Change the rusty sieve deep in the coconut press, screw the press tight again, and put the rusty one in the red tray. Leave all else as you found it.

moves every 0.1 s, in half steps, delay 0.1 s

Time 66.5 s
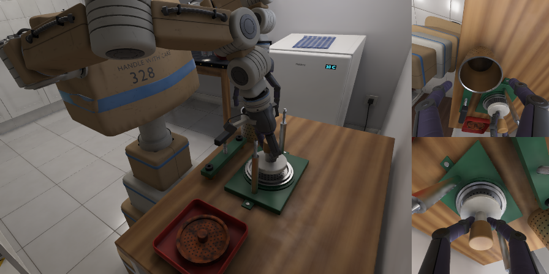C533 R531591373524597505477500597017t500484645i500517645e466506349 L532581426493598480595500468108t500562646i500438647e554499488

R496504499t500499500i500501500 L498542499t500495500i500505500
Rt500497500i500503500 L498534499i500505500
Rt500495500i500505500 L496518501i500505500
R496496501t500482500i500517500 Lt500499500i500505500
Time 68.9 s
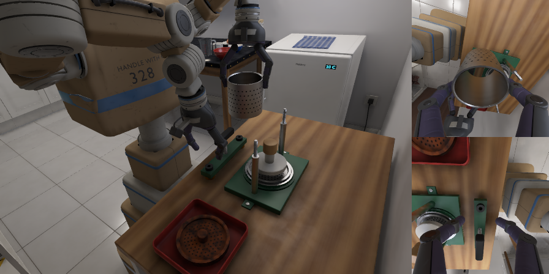C533 R492589377510598514420499560057t500463646i500537647e449499331 L519555404493598481595501467089t500554646i500449647e541481473

R497528503 L514498400
R499506502 L541498408
L558508414
L561522423
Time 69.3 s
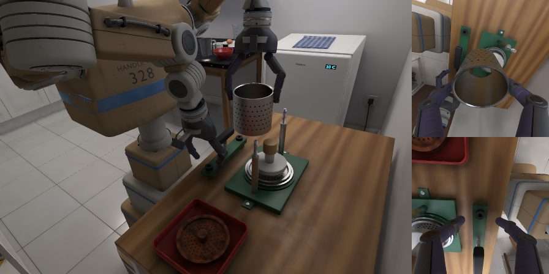C533 R491595377510598514420500560057t500463646i500537647e451504330 L523556383492598481594501467089t500554646i500449647e530483454

L545548449
L523570479
L508574498
L504562505
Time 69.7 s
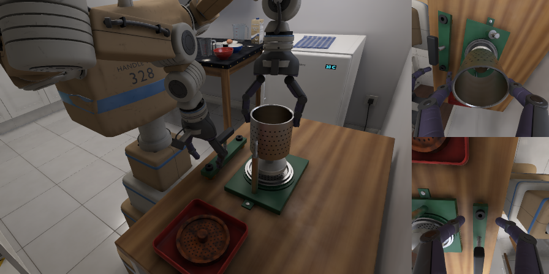C533 R491595377510598514420500560057t500463646i500537647e451504330 L531568373492598481594501467089t500554646i500449647e526492443

L502534506
hold
hold
hold
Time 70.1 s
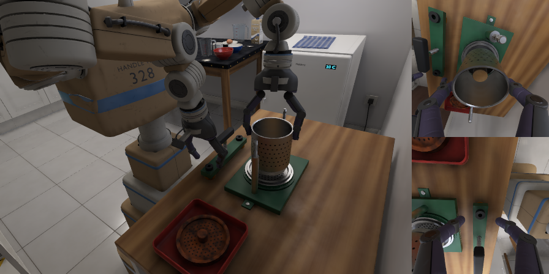C533 R491595377510598514420500560057t500463646i500537647e451504330 L531575373493598480595500467089t500554646i500449647e529496443

hold
hold
R501498504 L500496506
L500496508
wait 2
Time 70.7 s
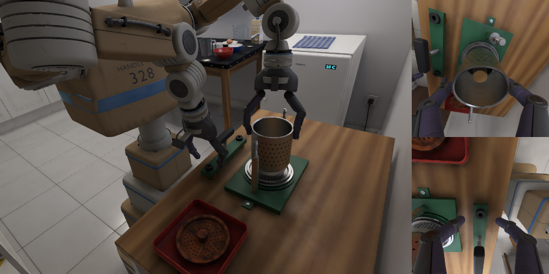C533 R492595377510598514420500560057t500463646i500537647e451504331 L532575374493598480595500467089t500554646i500449647e530496443

R499498502
hold
L496498501
L496498499
L496502501
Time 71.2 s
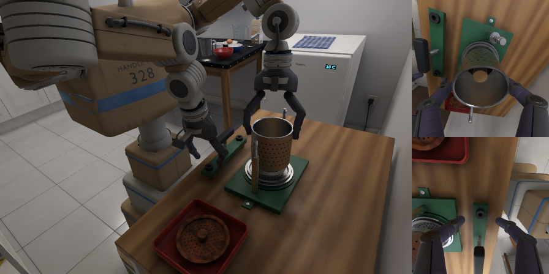C533 R492595377510598514420500560057t500463646i500537647e451504331 L531575374493598480595500467089t500554646i500449647e530496443

L497506503
L497508503
L499506504
L499508504
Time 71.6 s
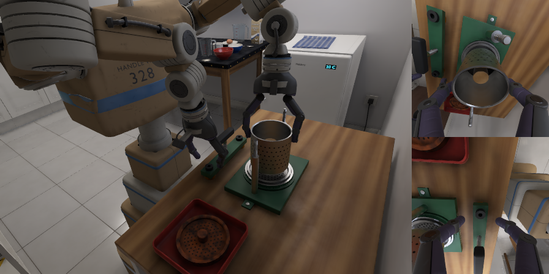C533 R492595377510598514420500560057t500463646i500537647e451504331 L531577373493598480595500467089t500554646i500449647e530497443

L499508504
L499508502
L499506502
L499506504
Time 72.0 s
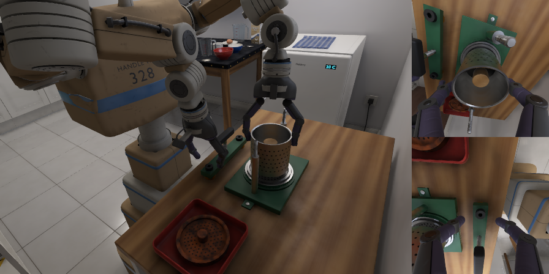C533 R492595377510598514420500560057t500463646i500537647e451504331 L531579373493598480595500467089t500554646i500449647e530499442

L499508504
L499508502
L497508503
L497508503
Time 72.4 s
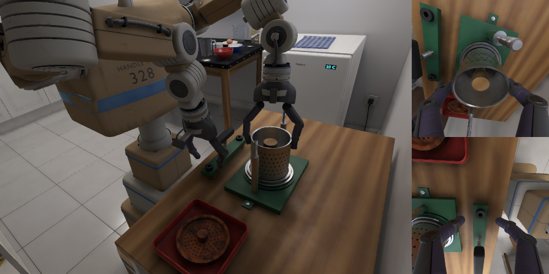C533 R492595377510598514420500560057t500463646i500537647e451504331 L531582373493598480595500467089t500554646i500449647e531500442

L499506504
L499506504
hold
hold
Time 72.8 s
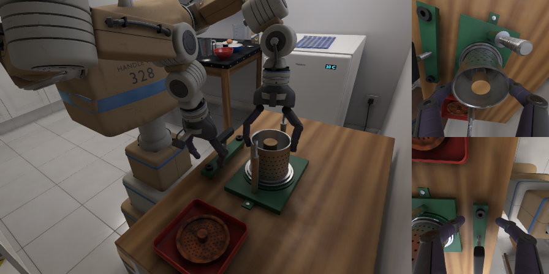C533 R492595377510598514420500560057t500463646i500537647e451504331 L531584374493598480595500467089t500554646i500449647e531502442

L499502502t500477499i500533496
L499504502t500493500i500510500
Lt500501500i500499500
L499502502t500503500i500497500
L499492502t500505500i500495500
L497478505t500506500i500493500
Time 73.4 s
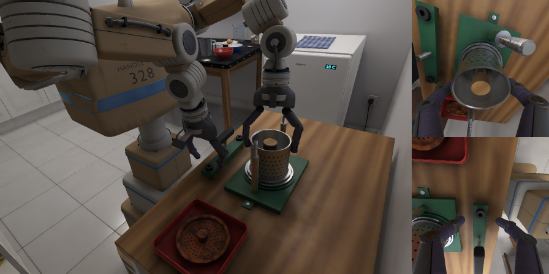C533 R492595377510598514420500560057t500463646i500537647e451504331 L531584373493598480595500467095t500557646i500446647e531502442

L495454512t500503500i500495500
L490434524
L481434549t500499500
L472448573502502499500
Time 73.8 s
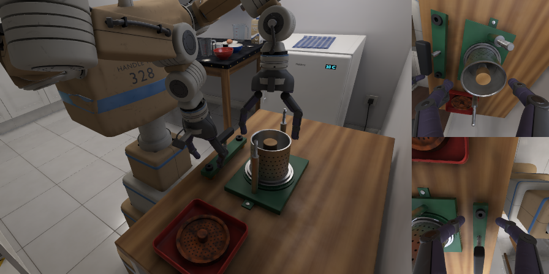C533 R492595377510598514420500560057t500463646i500537647e451504331 L530574377493598480595500468104t500561646i500440647e532496445

L468468589502510499500
L464488596502518499500
L462504597504522501500
L463516593504522501500e530498552
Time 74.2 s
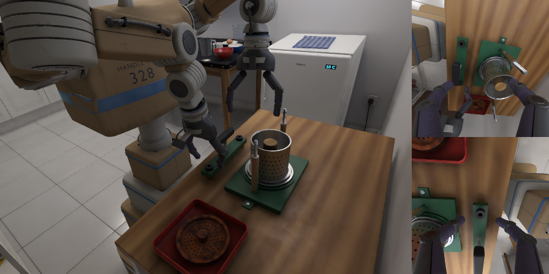C533 R492595377510598514420500560057t500463646i500537647e451504331 L523569395493598481591499459104t500560646i500440647e540490459

L471542576504522501500
L477568561504522501500
L486584536504520501500
L492586515502518499500
